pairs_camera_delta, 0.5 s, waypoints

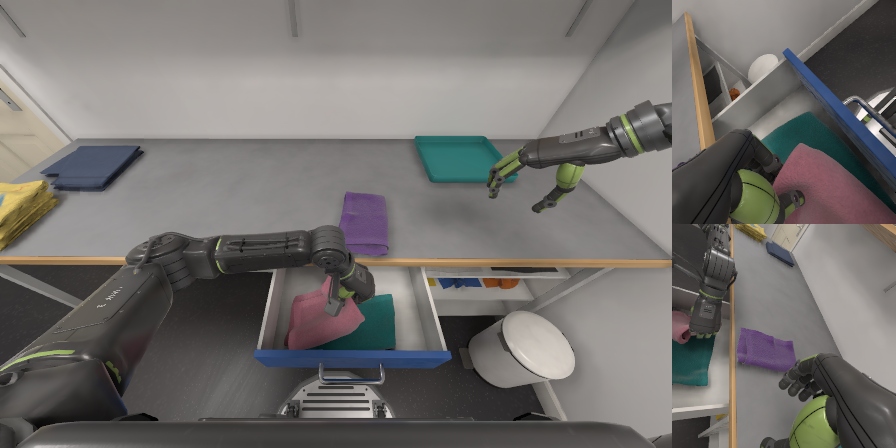R 336 -48 417, -1 66 75, -82 -44 37, 57, tips 15 11 124, 21 83 125, 4 83 125, -12 83 122, -27 85 109. L 32 196 570, -28 63 72, -96 -18 -21, 1, tips 22 -32 124, 21 -51 126, 4 -45 125, -13 -47 122, -27 -49 109. Base. Head 0 49. Camera 1353, 0 -66 -75

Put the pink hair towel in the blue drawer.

R: position x=+0 y=+0 z=+0 rotation rx=+0.0 ry=+0.1 rz=-0.1 grip=+1 thumb thumb_x=+0 thumb_y=+0 thumb_z=+0 index index_x=+0 index_y=+0 index_z=+0 middle middle_x=+0 middle_y=+0 middle_z=+0 ring ring_x=+0 ring_y=+0 ring_z=+0 little little_x=+0 little_y=+0 little_z=+0 | L: position x=+76 y=+31 z=+34 rotation rx=-0.2 ry=-1.3 rz=+0.5 grip=-1 thumb thumb_x=-1 thumb_y=-43 thumb_z=-23 index index_x=-4 index_y=+27 index_z=-14 middle middle_x=+1 middle_y=+11 middle_z=-7 ring ring_x=+0 ring_y=+0 ring_z=+0 little little_x=+0 little_y=+0 little_z=+0 | base forward=+0 left=+0 turn_left=+0.0 | head pan=+0.1 tilt=+0.0
